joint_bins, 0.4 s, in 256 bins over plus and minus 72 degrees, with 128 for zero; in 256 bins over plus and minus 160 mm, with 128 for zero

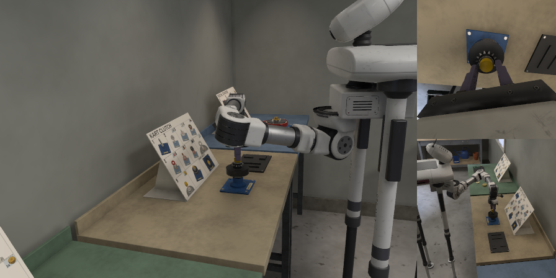R joints -32 102 79 124 75 91 77, 570 -208 137, 1 -1 -100, 17 -99 1, 40. Torso joints 638. Base. Camera 468 1145 584, 15 -95 -26, -99 -15 -4

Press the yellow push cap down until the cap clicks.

128 129 127 127 126 129 129 92 128 128 128 128
